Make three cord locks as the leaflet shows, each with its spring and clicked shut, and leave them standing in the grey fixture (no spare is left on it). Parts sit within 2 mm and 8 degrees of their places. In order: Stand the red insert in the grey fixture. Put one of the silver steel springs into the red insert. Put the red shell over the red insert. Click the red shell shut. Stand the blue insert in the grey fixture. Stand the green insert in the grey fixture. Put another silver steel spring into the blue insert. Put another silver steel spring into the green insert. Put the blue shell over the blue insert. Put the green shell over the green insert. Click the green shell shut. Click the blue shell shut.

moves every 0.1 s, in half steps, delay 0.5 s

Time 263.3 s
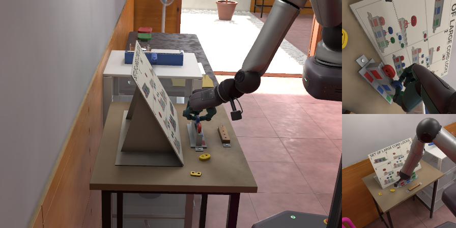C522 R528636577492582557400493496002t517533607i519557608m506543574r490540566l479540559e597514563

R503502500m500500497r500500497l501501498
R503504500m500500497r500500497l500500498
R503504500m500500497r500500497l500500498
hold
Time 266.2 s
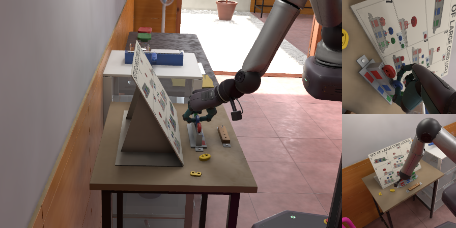C522 R528636577492582557400493495007t519531606i525560609m507545563r490543556l478542551e597514563

Rr500500502l500500502
hold
hold
R503494503t499493501i499506500
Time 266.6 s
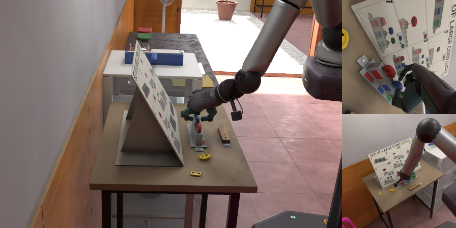C522 R528636577492582557400493495012t518528606i519566608m507544572r490540563l479539557e597514563

R503490503
R503482503t499495500i499505500
R503476503
R506468511
R511462523500502497500
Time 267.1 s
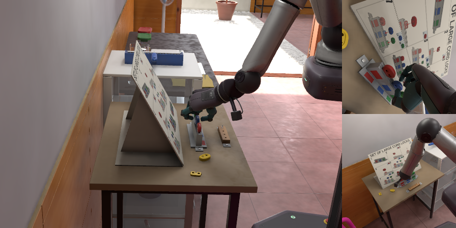C522 R528636577492582557400493495014t517527607i518567608m507543574r490540566l478539560e597514563

R518446544501502493500
R526434565504502490500
R528428576504500493500
R528432576504500499500
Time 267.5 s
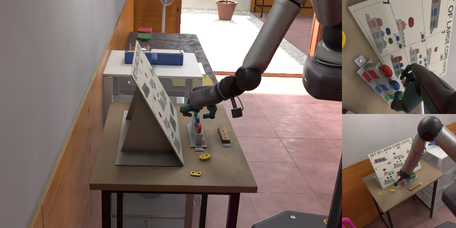C522 R529633578492582557400493495021t516522607i517572608m507543574r490540566l478539560e598512565

R524444561501498504500
R518458547499500507500
R513472530496500507500
R509484517e517488506
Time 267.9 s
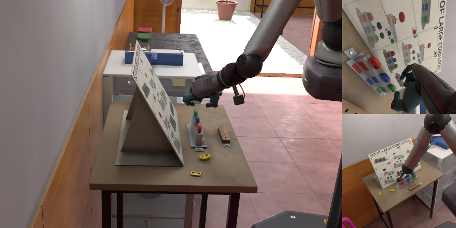C522 R532623586495581558400497496021t516522607i517572608m507543574r490540566l478539560e602503573

R506490508
hold
hold
hold
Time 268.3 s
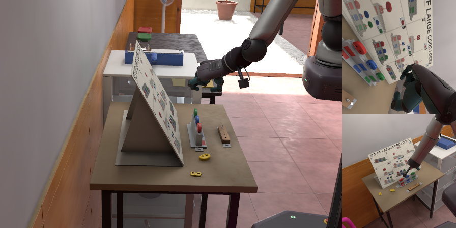C522 R535616595493581558400494496021t516522607i517572608m507543574r490540566l478539560e607496579

hold
hold
hold
hold
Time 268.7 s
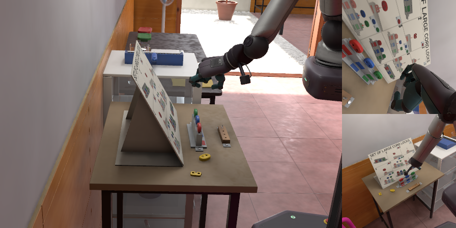C522 R535615595492582557400493496021t516522607i517572608m507543574r490540566l478539560e609495579

hold
hold
hold
hold
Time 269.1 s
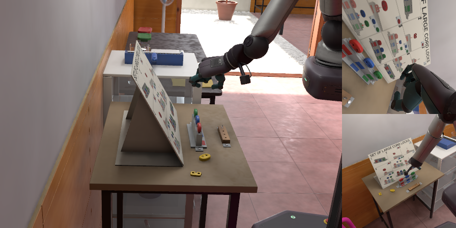C522 R535615595492582557400493496021t516522607i517572608m507543574r490540566l478539560e609495579

hold
hold
hold
hold
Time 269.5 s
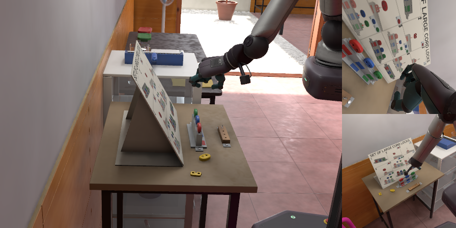C522 R535615595492582557400493496021t516522607i517572608m507543574r490540566l478539560e609495579

done
